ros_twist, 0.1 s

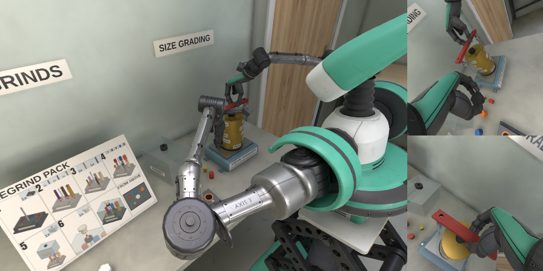R 517 -15 281, -6 15 -99, 99 10 -5, 21, tips 15 20 125, 23 57 125, 6 55 125, -10 43 56, -22 42 51. L 387 187 243, 1 0 -100, -72 70 -1, 28, tips 15 -26 124, 24 -68 125, 6 -70 125, -10 -43 56, -22 -42 51. Base. Camera -101 621 712, 66 -50 -56, -63 -78 -5

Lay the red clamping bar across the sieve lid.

right_twist: {linear: {x: -0.014, y: 0.000, z: 0.001}, angular: {x: 0.00, y: 0.00, z: 0.00}}
right_gripper: {position: 0.007}
right_thumb: {thumb_x: 0.000, thumb_y: 0.000, thumb_z: 0.000}
right_index: {index_x: 0.000, index_y: 0.000, index_z: 0.000}
right_middle: {middle_x: 0.000, middle_y: 0.000, middle_z: 0.000}
right_ring: {ring_x: 0.000, ring_y: 0.000, ring_z: 0.000}
right_little: {little_x: 0.000, little_y: 0.000, little_z: 0.000}
left_twist: {linear: {x: 0.000, y: 0.000, z: 0.000}, angular: {x: 0.00, y: 0.00, z: 0.00}}
left_gripper: {position: 0.013}
left_thumb: {thumb_x: 0.000, thumb_y: 0.000, thumb_z: 0.000}
left_index: {index_x: 0.000, index_y: 0.000, index_z: 0.000}
left_middle: {middle_x: 0.000, middle_y: 0.000, middle_z: 0.000}
left_ring: {ring_x: 0.000, ring_y: 0.000, ring_z: 0.000}
left_little: {little_x: 0.000, little_y: 0.000, little_z: 0.000}
cmd_vel: {linear: {x: 0.000, y: 0.000}, angular: {z: 0.00}}
